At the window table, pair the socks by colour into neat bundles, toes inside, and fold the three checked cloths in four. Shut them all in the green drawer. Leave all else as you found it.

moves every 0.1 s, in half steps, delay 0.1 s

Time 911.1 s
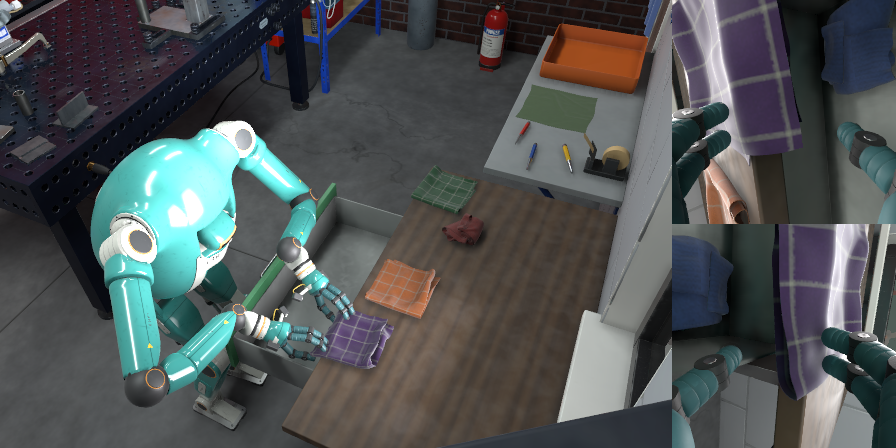C544 R474828466587547485546412492060t500459646i512536647m488537647e388776413 L491830496559557444458582539080t500549646i512452647m488452647e462815600

R504496498499504494500 L498496492489510492500t500499500i500502500m500502500
R504500500499502494500 L499496494489512492500t500498500i500505500m500505500e506496522
R504498500498502492500 L499496494491512491500t500500499i500501500m500501500
R502498499499504494500t500501500m500499500 L497494493491510491500t500497500i500504500m500504500
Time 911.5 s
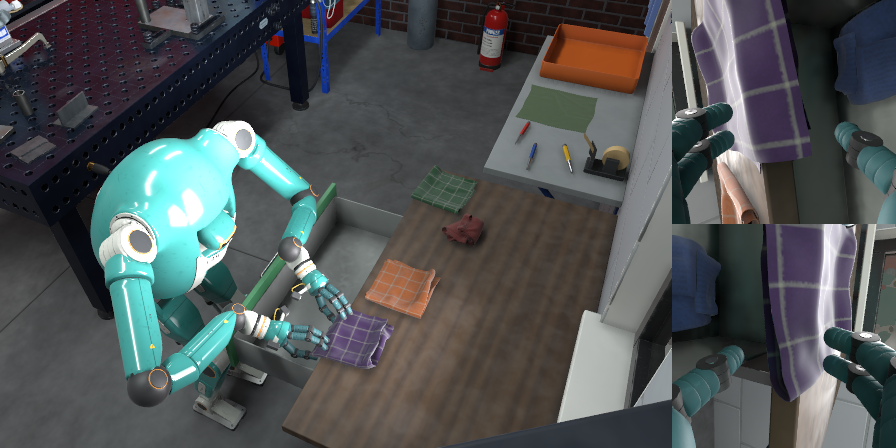C544 R475827466589542483541409492060t500461646i512537647m488538647e388778414 L490828494558549435467587536075t500547646i512455647m488455647e462814604

R502498499499504494500 L497496493489510492500t500497500m500503500
R504500500498504492500t500501500i500499500 L499496494489512492500t500496500i500505500m500505500
R506498499498504492500 L504496494490512494500t500495500
R506496499497504493500t500502500m500499500 L506496493490514494500t500495500i500505500m500505500
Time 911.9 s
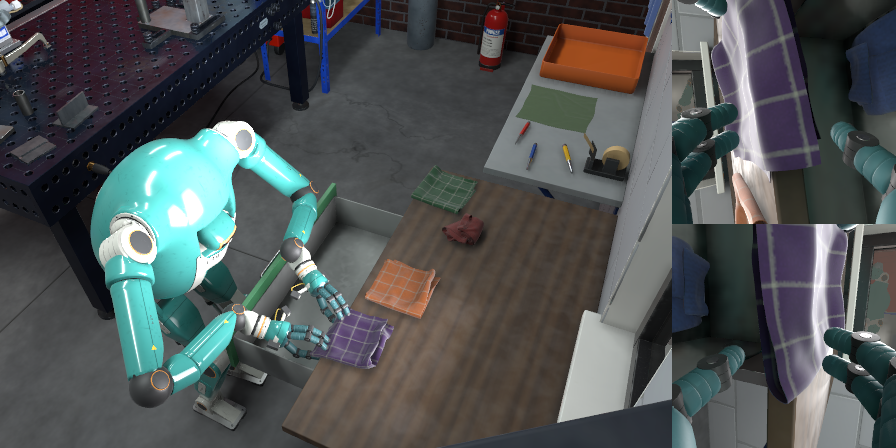C544 R476826466591537480536407491059t500461646i512537647m488537647e388781416 L490827492555541427475591532068t500544645i512459647m488459647e462814608

R507496497497504493500t500501500 L506496493490514494500t500495500
R507498497499504494500 L504498494490514494500t500494499i500505499m500505499
R506498499499502494500 L504498494491510495500t500499500i500502500m500502500
R504498500 L503498496494506496500t500494500i500505500m500505500
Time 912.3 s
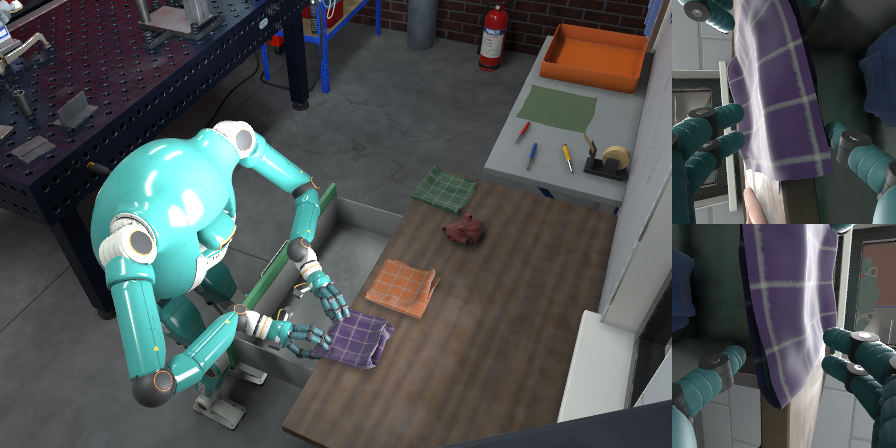C544 R477826465592532477531405492057t500462646i512537647m488536647e389783417 L491826490549533419483594528057t500538645i512463646m488463646e463812611

R502500499499502498500 L502498499t500500501i500500501m500500501
Li500499500
R500500500500500500500 Lt500502500i500499500m500499500
hold
Rt500502500i500499500m500499500 Lt500499500i500501500
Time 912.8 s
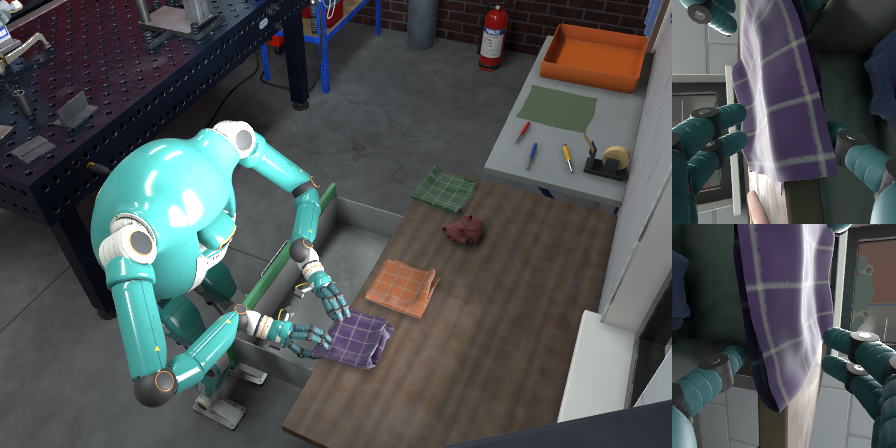C544 R478825465592531476530405492057t500462646i512537647m488536647e389784418 L491826490548531418484595526056t500537646i512464647m488464647e463812613

R500498500t500506499i500496499m500496499 L499498498
R500496500t500501500i500499500m500499500 L500496500m500501500
R500496500t500507498i500494499m500494499 L498494501t500493499i500506499m500506499
R498494501t500501500i500499500m500499500 L499494503t500499500i500501500m500501500
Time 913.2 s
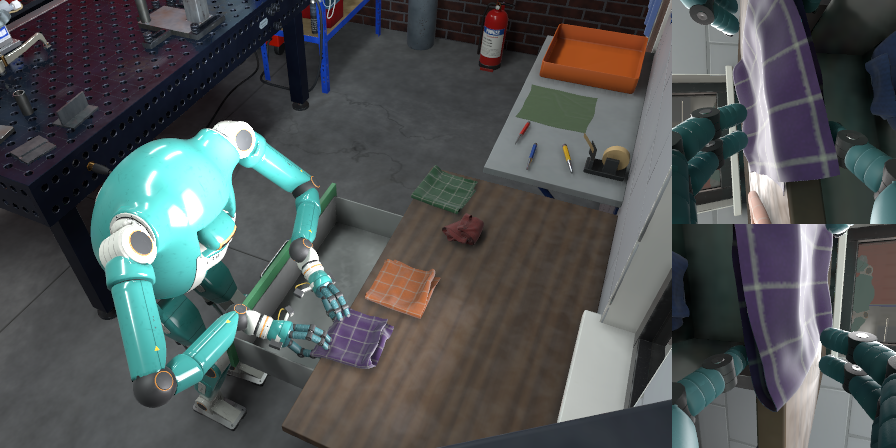C544 R478825465592531476530405492052t500466645i512535646m488534646e389784417 L491825490548531418484595526054t500536646i512465647m488465647e463812612

R497494499t500505500i500497500m500497500 L500494500t500492499i500506499m500506499
R499494498t500510498i500492499m500492499 L500494500t500499500i500501500m500501500
R500494500t500502501i500496501m500496501 L501494502t500496500i500504500m500504500
R499494503t500505500i500495500m500495500 L501494502t500490498i500509499m500509499e512490503
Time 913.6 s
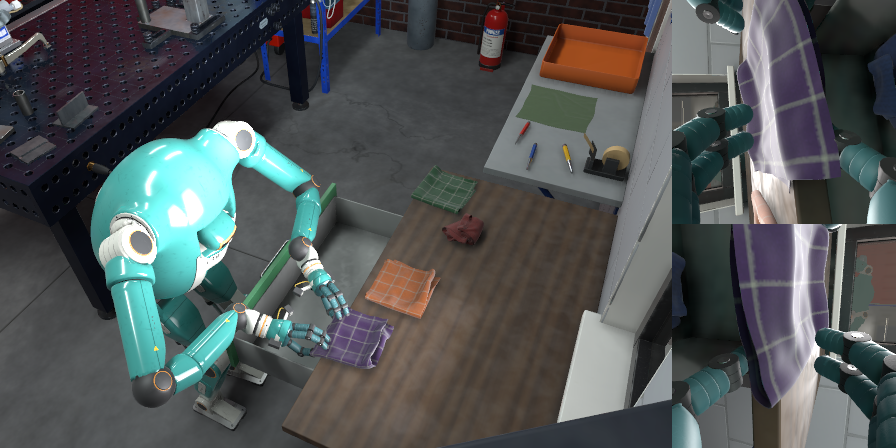C544 R478824465592531476530405492038t500473644i512529646m488529646e389783417 L491824490548531418484595526044t500530645i512469646m488469646e464812612

R498494501t500498501i500500501m500500501 L499494503t500497500i500504500m500504500e512490501
R498494501t500502500i500499500m500498500 L499494503t500494499i500504499m500504499e505496502
R498496501t500507498i500494499m500494499 Lt500501501i500500501m500500501e501500502
R498498501t500503500i500495500m500496500 L500496500t500497500i500502500m500502500
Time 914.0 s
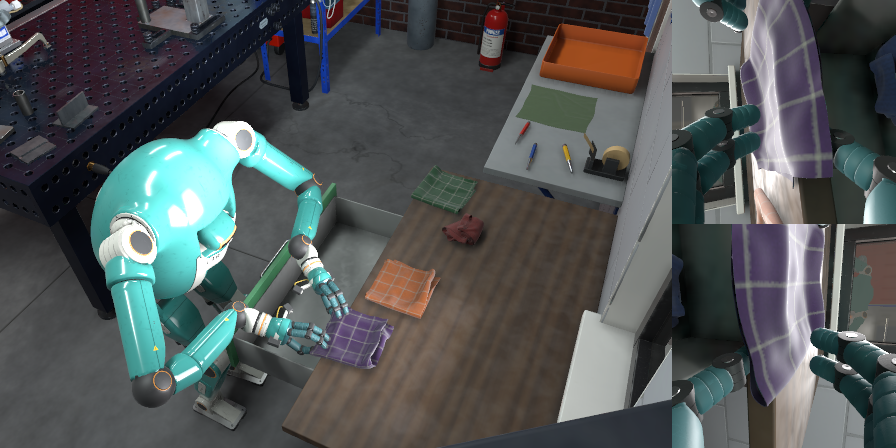C544 R477822465592531476530405492036t500474645i512527646m488527647e389783417 L491823491548531418484595526033t500524644i512475646m488475646e466810613

R500498500i500498500m500498500 L500496500t500501501i500500501m500500501
R500498500t500507499i500495499m500494499 Lt500497500i500504500m500504500
R498496501t500499500i500500501m500500501 L499498503i500504500m500504500
Rt500505499i500495499m500495499 L499498503t500495499i500504499m500504499
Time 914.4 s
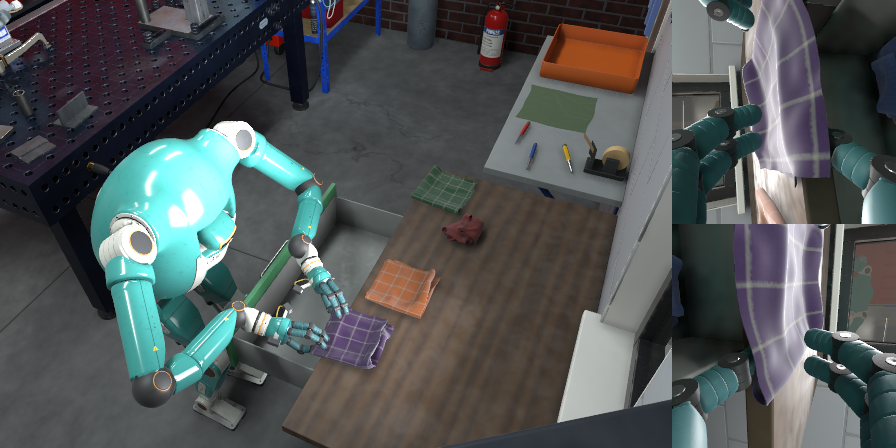C544 R477822465592531476530405492025t500480644i512522646m488521646e389783417 L491822491548531418484595526030t500523645i512477646m488477646e466810613

R498498501t500499502i500500501m500500501 L499498503t500500501i500501500m500501500
Rt500502501i500496500m500496500 Lt500497501i500504501m500504501
R497498499i500499500m500499500 L500498500t500497501
Rt500508497i500493498m500493498 L500498500t500495500i500504500m500504500
